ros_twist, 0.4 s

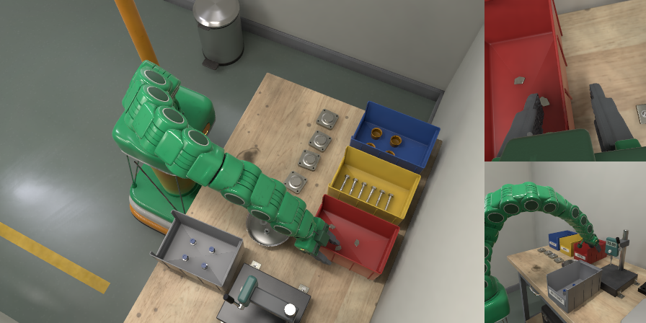R 763 -183 1008, 61 1 -79, 1 -100 -1, 52. Camera 786 -539 2417, -24 32 -91, 89 46 -8

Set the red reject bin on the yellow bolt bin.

twist: {linear: {x: 0.033, y: -0.001, z: -0.047}, angular: {x: 0.00, y: 0.00, z: 0.00}}
gripper: {position: 0.052}
